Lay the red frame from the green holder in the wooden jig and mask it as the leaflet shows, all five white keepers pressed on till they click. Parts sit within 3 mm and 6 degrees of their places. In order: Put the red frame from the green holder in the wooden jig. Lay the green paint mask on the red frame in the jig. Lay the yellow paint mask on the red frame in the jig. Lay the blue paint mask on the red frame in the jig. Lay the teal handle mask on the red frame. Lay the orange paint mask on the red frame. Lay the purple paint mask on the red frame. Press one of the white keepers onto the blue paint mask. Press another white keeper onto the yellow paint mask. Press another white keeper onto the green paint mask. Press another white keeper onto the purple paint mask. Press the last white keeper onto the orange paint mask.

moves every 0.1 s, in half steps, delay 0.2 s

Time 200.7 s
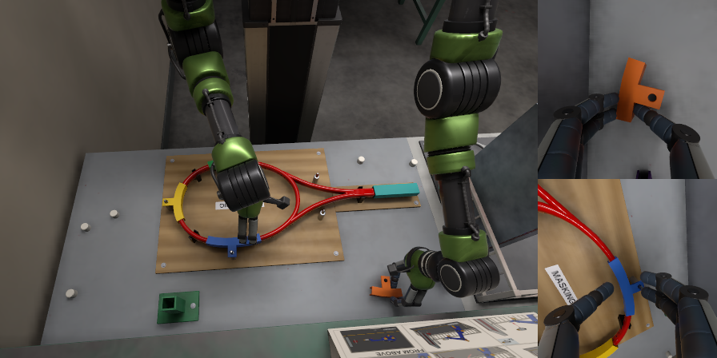C562 R492676311499595470490470405035t500474645i512525646m488525647e462610392 L584702279482594470495530595017t500515645i512481647m488481646e582598351

hold
L499496503
L498478501
L498454504
L491424517497502499500
L480402537497504499500
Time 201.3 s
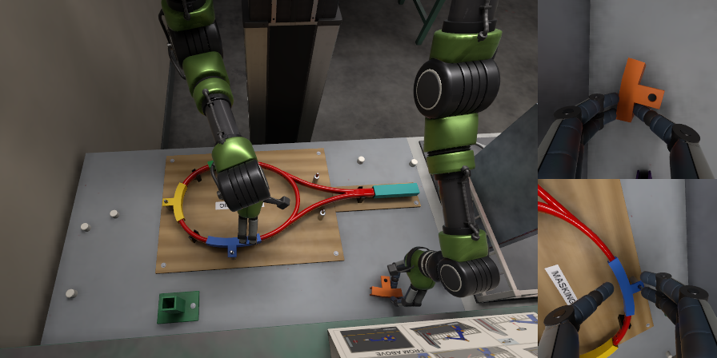C562 R492676311499595470490470405035t500474645i512525646m488525647e462610392 L584701279482594470495530595016t500515645i512481647m488482646e582599353

L463402563500506500500
L450412585500508500500
L440432603501510502500
L432450614501512502500
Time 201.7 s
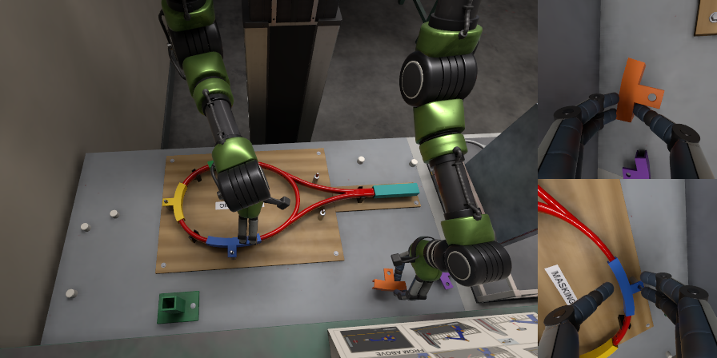C562 R492676311499595470490470405035t500474645i512525646m488525647e462610392 L580687285482593469497531595016t500515645i512481647m488482646e578606370

L429466620501512502500
L428476623501512502500
L428484623501512502500
L428490623501512502500
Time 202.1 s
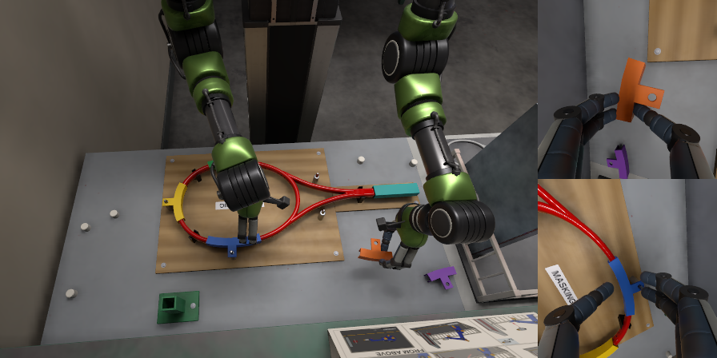C562 R492676311499595470490470405035t500474645i512525646m488525647e462610392 L570679302480594471503530595016t500515645i512481647m488482646e574609389

L428498623501512502500
L428504623501512502500
L428512623501512502500
L430516622501512502500
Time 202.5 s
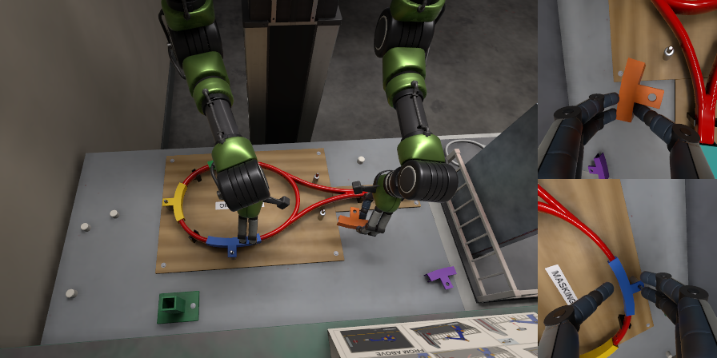C562 R492676311499595470490470405035t500474645i512525646m488525647e462610392 L558678321478594472509530595016t500515645i512481647m488482646e575609407

L433522618503512501500
L437524611501510502500
L451528587501508502500
L467530559
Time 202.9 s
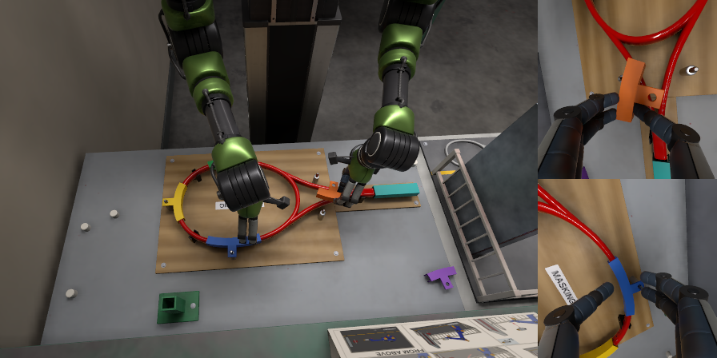C562 R492676311499595470490470405035t500474645i512525646m488525647e462610392 L547681340476594474515529594016t500515645i512481647m488482646e581606420

L483524531
hold
hold
hold
